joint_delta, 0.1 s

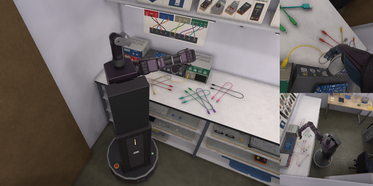R joints 55 99 -98 86 -56 38 28, 288 -553 931, 50 -39 -78, -21 81 -54, 37, tips 12 15 104, 17 64 106, 3 64 105, -10 64 102, -23 66 92. Torso joints 779. Base. Camera -822 146 2125, 62 -19 -76, -33 -94 -3

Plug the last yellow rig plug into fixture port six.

R552512443514623474601500t500500500r500500500l500499500 T501 B500500500
